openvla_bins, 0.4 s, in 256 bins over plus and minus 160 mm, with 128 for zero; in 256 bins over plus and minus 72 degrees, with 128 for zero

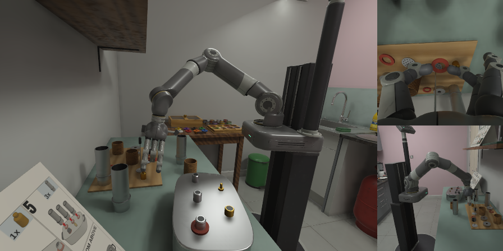R -165 154 802, -17 97 17, 14 19 -97, 31, tips 0 -28 158, 30 106 171, 0 26 159, -30 106 171. Base. Camera 419, 4 -97 -24

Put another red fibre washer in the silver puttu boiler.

134 123 117 128 134 129 27 128 129 128 128 128 127 128 127 128 128 128 128 128 128 128
